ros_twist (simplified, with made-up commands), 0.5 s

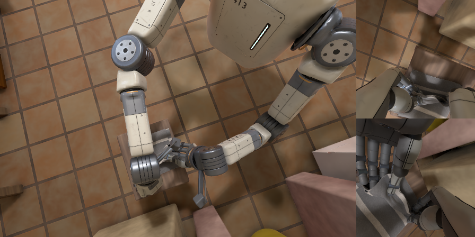R 563 -2 337, 16 -55 -82, 31 82 -48, 0, tips 15 42 125, 22 53 126, 2 47 126, -13 47 121, -28 49 110. L 478 36 339, 41 -77 -49, 20 -45 87, 0, tips 15 -40 125, 21 -51 126, 4 -48 126, -12 -47 121, -27 -49 110. Camera 431 51 977, -12 -10 -99, -60 80 -1

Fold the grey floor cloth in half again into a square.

right_twist: {linear: {x: 0.005, y: 0.006, z: -0.002}, angular: {x: 0.00, y: 0.00, z: 0.00}}
right_gripper: {position: 0.000}
right_thumb: {thumb_x: 0.000, thumb_y: 0.000, thumb_z: 0.000}
right_index: {index_x: 0.000, index_y: 0.000, index_z: 0.000}
right_middle: {middle_x: 0.000, middle_y: 0.000, middle_z: 0.000}
right_ring: {ring_x: 0.000, ring_y: 0.000, ring_z: 0.000}
right_little: {little_x: 0.000, little_y: 0.000, little_z: 0.000}
left_twist: {linear: {x: 0.002, y: 0.005, z: -0.002}, angular: {x: 0.00, y: 0.00, z: 0.00}}
left_gripper: {position: 0.000}
left_thumb: {thumb_x: -0.002, thumb_y: 0.004, thumb_z: 0.002}
left_index: {index_x: 0.001, index_y: -0.003, index_z: 0.002}
left_middle: {middle_x: 0.001, middle_y: -0.004, middle_z: 0.002}
left_ring: {ring_x: 0.000, ring_y: 0.000, ring_z: 0.000}
left_little: {little_x: -0.002, little_y: -0.002, little_z: 0.000}
